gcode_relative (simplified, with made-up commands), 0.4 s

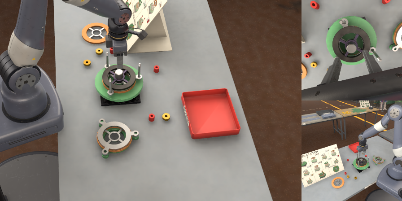R 419 30 968, 1 -1 -100, -30 -95 1, 52. Base. Camera -95 -1137 2277, 31 56 -77, 90 -44 5

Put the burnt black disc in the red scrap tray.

G91 G1 X0.5 Y1.0 Z-44.3
